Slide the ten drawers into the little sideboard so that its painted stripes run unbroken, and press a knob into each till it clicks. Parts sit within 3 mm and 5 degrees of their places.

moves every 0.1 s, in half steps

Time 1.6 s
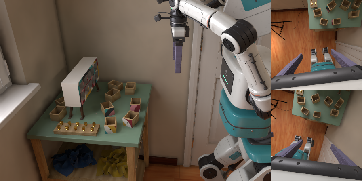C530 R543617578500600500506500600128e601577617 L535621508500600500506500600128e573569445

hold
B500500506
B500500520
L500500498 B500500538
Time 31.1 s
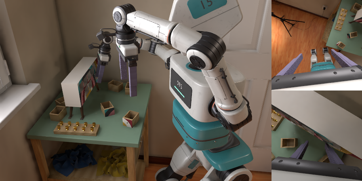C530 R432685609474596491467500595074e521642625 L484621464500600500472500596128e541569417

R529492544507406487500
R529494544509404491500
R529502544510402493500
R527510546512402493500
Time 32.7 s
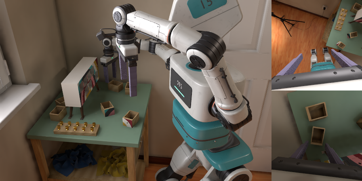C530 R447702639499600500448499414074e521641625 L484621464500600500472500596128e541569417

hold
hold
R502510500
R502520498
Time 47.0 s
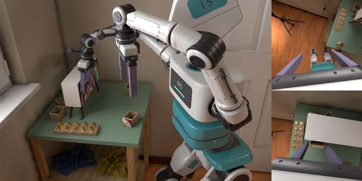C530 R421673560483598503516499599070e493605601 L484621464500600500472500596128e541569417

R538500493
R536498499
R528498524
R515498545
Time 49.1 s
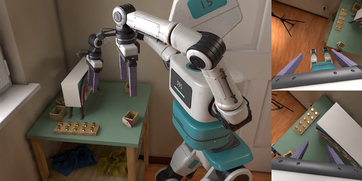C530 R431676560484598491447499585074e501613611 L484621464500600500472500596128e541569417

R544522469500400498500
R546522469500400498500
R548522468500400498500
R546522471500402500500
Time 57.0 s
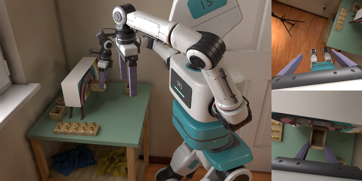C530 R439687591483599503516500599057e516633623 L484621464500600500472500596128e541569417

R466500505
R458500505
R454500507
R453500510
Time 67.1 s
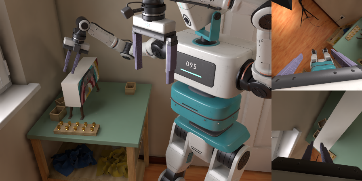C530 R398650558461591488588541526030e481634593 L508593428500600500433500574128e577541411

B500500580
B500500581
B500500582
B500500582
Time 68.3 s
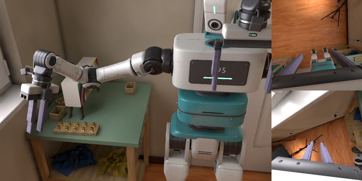C530 R399650434478591466551540576030e440634512 L566593403500600500401500514128e630541435

B500500548
R498500502 B500500542
B500500534
R498500502500500500500 L498500500 B500500527
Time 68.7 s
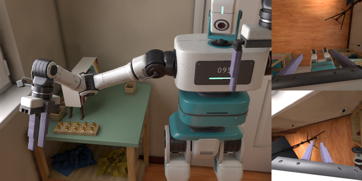C530 R407650415481591464542541581030e439635495 L576593403500600500400500503128e638541443

B500500519
B500500511
R498500502 B498500504
B490500500
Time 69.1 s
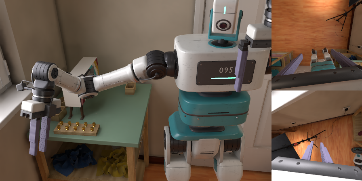C530 R410650410483592464539540583030e439635490 L579593404500600500400500500128e640541446

B477500499
B463500500
B452500500
B444500500
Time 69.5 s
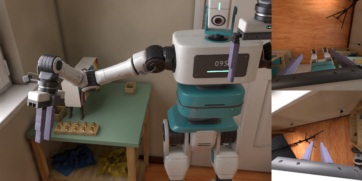C530 R409650424483592464539540583030e439635505 L579593418500600500400500500128e640541460

B440500500
B440500500
B445500500
L500500498 B453500500
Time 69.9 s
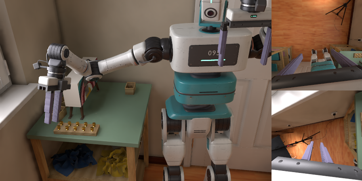C530 R409650453483591463539541582030e439635531 L579592447500600500400500500128e640541486

B463500500
B475500500
B489500499
B499500494
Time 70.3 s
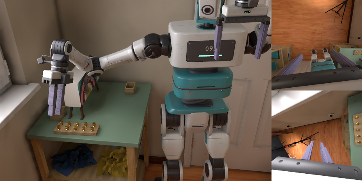C530 R409650463483591463539541582030e439635543 L579592456500600500400500500128e639541498

B502500483
B501500469
R498498504 L496498504 B500500455
B499500445
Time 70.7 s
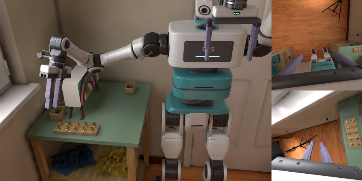C530 R401650480479591465548541578030e439635554 L568592455500600500401500511128e635541491

R498500502 B499500437
B500500431
R500500502 B500500427
B500500426
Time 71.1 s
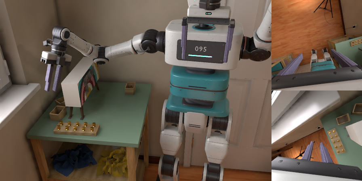C530 R391650513473591470562541568030e443635581 L551593457500600500404500529128e621541480

B500500428
L500500500 B500500432
B500500440
B500500449
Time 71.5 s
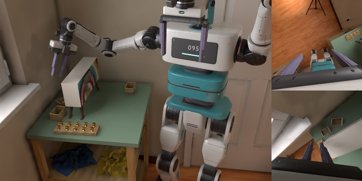C530 R388650555467591476575541552030e453635607 L531593464500600500413500550128e606541471

B500500460
R500500498 B500500472
L502500498 B500500486
R500500496
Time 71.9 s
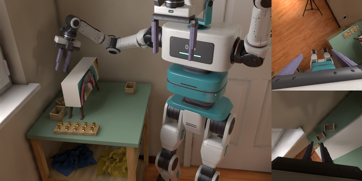C530 R389650568465591479579541546030e459635618 L525592467500600500417500556128e599541468

L502500498
hold
R500500500
hold
hold
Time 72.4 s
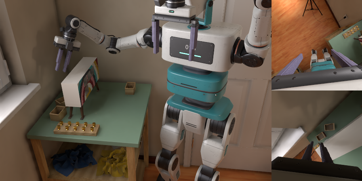C530 R389650567465591479579541547030e458635618 L526593467500600500417500556128e599541468

R493512513502512496490
R482528527503526492500
R471552544505546486500
R464572557507564481500
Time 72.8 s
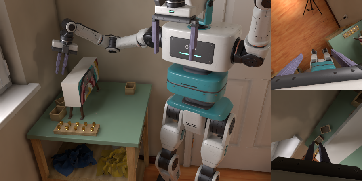C530 R385656573468594488589534531020e458634617 L526592467500600500417500556128e599541468

R462590561504576478500
R464600557500582476500e479472488
R473594546498574478500e479472486
R480582534495562482500e479470486
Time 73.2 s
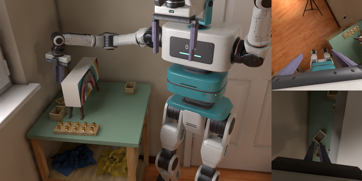C530 R378676585484599504596516477020e454628615 L526592467500600500417500556128e599541468

R484578523493556484500e479464484
R486572521493550486500e480474477
R485564519493542490500
R485560515491538493500
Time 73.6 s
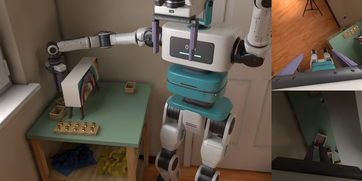C530 R374694591498600502579503439020e449623609 L526592467500600500417500556128e599541468

R489550509494528494500
R494536504498516498500
R496518502500508500500
hold
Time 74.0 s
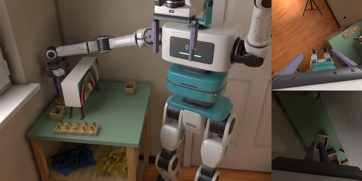C530 R373700592501600500571500430020e447628604 L526592467500600500417500556128e599541468

hold
hold
hold
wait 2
R498498498
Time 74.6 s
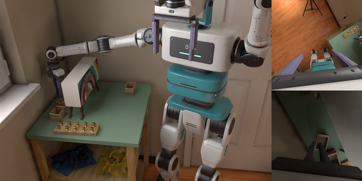C530 R373700591500600500571500430020e447628603 L526593467500600500417500556128e599541468

hold
R500500500
hold
R500502500
R500510500
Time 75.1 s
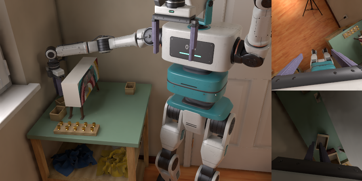C530 R373700591500600500571500430020e447628603 L526593467500600500417500556128e599541468

R500522500
R500536500
R500544500
R500538502
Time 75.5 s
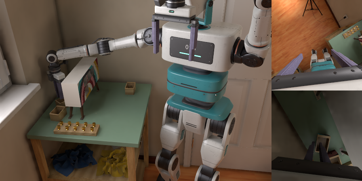C530 R373706591500600500571500430020e447631601 L526593467500600500417500556128e599541468

R500526500498500502480
R500514500
R500504500500500500500
hold
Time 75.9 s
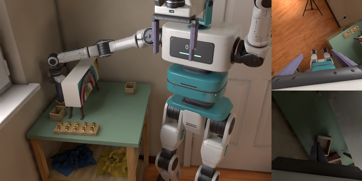C530 R373711592500600499571500430003e447633600 L526592467500600500417500556128e599541468

R500498500
R500486500500496500500
R500470500500490500500
R500444502500474500500
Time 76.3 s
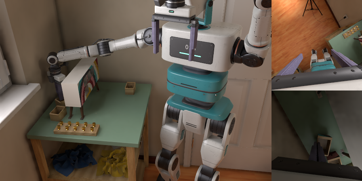C530 R373708592500600500574500433003e447632601 L526592467500600500417500556128e599541468

R500420502500452500500
R500402502500428500500
R502394500500410498500
R502390500500400498500
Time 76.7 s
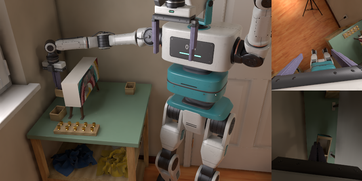C530 R373688592500600500597500477003e447622606 L526592467500600500417500556128e599541468

R502390500500398500500
R502398500500406500500
R502408500500414500500
R502414500500416498500
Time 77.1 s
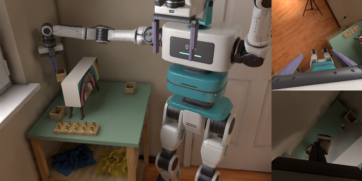C530 R373667592499600499592501540003e445614606 L526592467500600500417500556128e599541468

R504416500502414500500
R508418495500416500500
R518438495502426500500e498476504
R525460488502436500500e510476529
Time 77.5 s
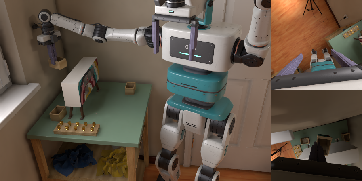C530 R375648591500600500545500589003e443610602 L526593467500600500417500556128e599541468

R529468488500440500500e517476537
R545474479498430500500e528472554
R574486466498412500500e546466575 Le500502502
R597496459500400498500e556466578
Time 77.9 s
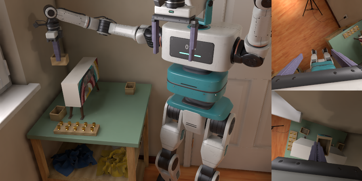C530 R385643587498600501493499600003e450604614 L526593467500600500417500556128e599541468

R611502454498392496500e557466570
R609502454498394496500
R603500454498396496500
R603498454500398498500e536474529
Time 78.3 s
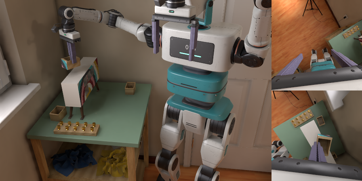C530 R408643577499600500423499564003e461598626 L526593467500600500417500556128e599541468

R603498454500398498500e532476524
R601500454500396498500e527476518
R599502455498396498500
R585516460498396498500
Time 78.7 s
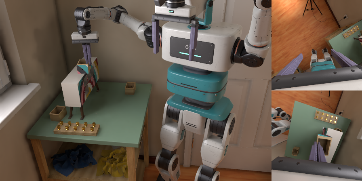C530 R430644568499600500400499491003e467593631 L526592467500600500417500556128e599541468

R564536467498396498500
R537562479500396498500
R513584489500396500500
R498600496498398500500
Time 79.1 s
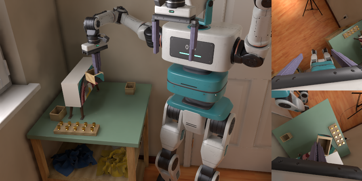C530 R440657563500600500437501423003e468595632 L526593467500600500417500556128e599541468

R490606501498398500500
R488608501498396502500e492506495
R488608501498396502500e485510491
R488608501498396502500e479512486
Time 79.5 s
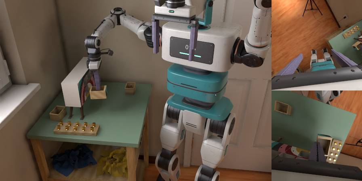C530 R438681563501600500509500400003e466596631 L526593467500600500417500556128e599541468

R488608501498398502500
R488598501498410502500
R492586501498428502500
R494568500500452502500
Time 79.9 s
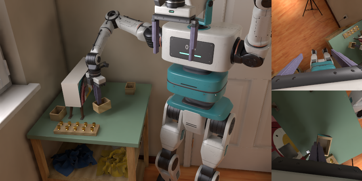C530 R436702564501600500569499428003e460599625 L526592467500600500417500556128e599541468

R496548500500474502500
R498530500
R500518500500498500517
R500510500
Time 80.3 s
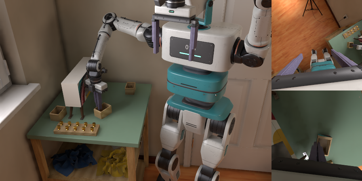C530 R435710564500600500577500437003e457601622 L526592467500600500417500556128e599541468

hold
hold
hold
hold
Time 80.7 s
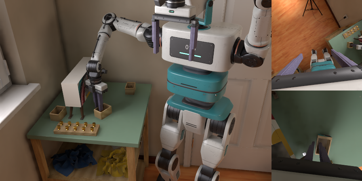C530 R435711564500600500577500437020e457601622 L526592467500600500417500556128e599541468

hold
R500486500
R500464500
R500450500
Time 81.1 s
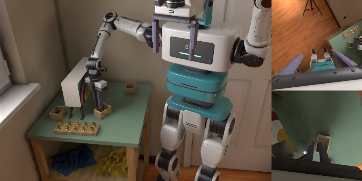C530 R435706564500600500577500437020e458600623 L526593467500600500417500556128e599541468

R500450502
R500464500
R500484498
hold
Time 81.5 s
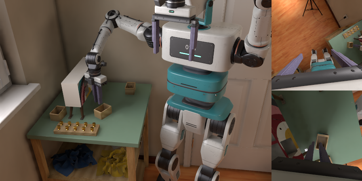C530 R435699564500600500577500437020e460598626 L526593467500600500417500556128e599541468

hold
hold
hold
R497498484500512500506
R493496464500528500500
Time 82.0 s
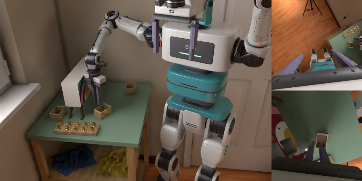C530 R435699561500600500573500432020e460598625 L526592467500600500417500556128e599541468

R487492435500552500500
R481488411500572500500
R476486391500586500500
R473484384500594500500
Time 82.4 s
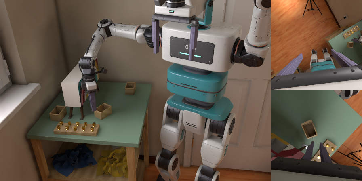C530 R431697541500600500525500403026e450607614 L526592467500600500417500556128e599541468

R464486394500588500500
R450488415500574500500e464528422
R426492449500550500500e478518441
R404494479500528502500e485510455
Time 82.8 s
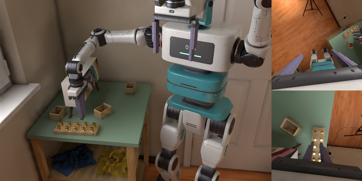C530 R420694526501600500480500402026e442615596 L526593467500600500417500556128e599541468

R390500504500514502500e489512463
R379500515498504502500e491510465
R377502523e491508459
R380500525
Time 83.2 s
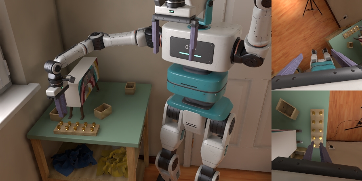C530 R395694527501600500473500404026e439617587 L526593467500600500417500556128e599541468

R395502538
R416502554
R448500578
R479502600
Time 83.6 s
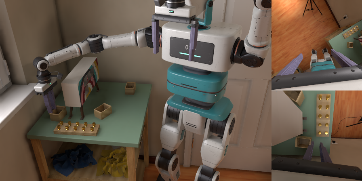C530 R377694538501600499474500404026e438618580 L526593467500600500417500556128e599541468

R500504614
R512506613
R513514593
R511524567
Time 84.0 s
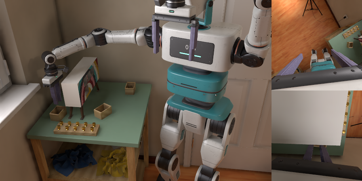C530 R379697563500600499474499403026e443615599 L526592467500600500417500556128e599541468

R507526540
R503522518
R500514506
hold
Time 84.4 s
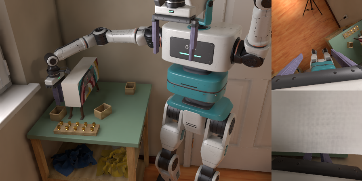C530 R379701567500600499474499403026e444615602 L526593467500600500417500556128e599541468

R500500500
hold
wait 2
R500510500
R500522500
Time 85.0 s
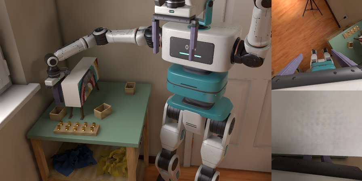C530 R379702567500600499474500403026e444615601 L526592467500600500417500556128e599541468

R500536498
R500542498
R500538500502500500500
R500526500502500502474
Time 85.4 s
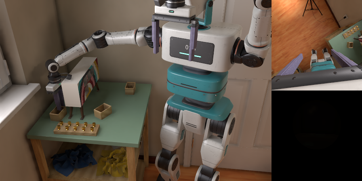C530 R379710566500600500474500403026e443618599 L526593467500600500417500556128e599541468

R500512500
R500502500
hold
hold
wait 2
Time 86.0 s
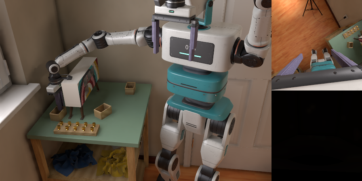C530 R380711566500600501474501403009e443619598 L526592467500600500417500556128e599541468

R500488500
R500470500
R500446500
R500426500
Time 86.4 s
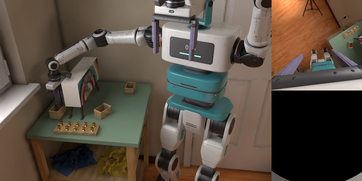C530 R379705566499600501474500403009e443616601 L526593467500600500417500556128e599541468

R500406500500500498500
R500392498
R500382498
R502374500
